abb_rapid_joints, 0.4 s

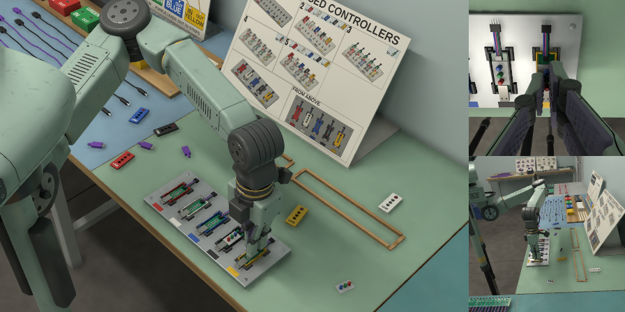R joints -1 104 88 125 77 83 -100, 405 -347 55, 0 0 -100, -40 -92 0, 5. Torso joints 605. Base. Camera -309 -611 1006, 66 28 -69, 39 -92 0
MoveAbsJ [-1.0,104.3,87.9,125.1,77.2,83.5,-100.1], vmax, fine, tool0;
g_MoveTo 4.9;
Set_torso [604.8];
Set_base [0.0,0.0,0.0];

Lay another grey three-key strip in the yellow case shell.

MoveAbsJ [-1.1,101.8,88.9,122.4,74.6,83.9,-96.0], vmax, fine, tool0;
g_MoveTo 0.0;
Set_base [0.2,0.0,0.0];
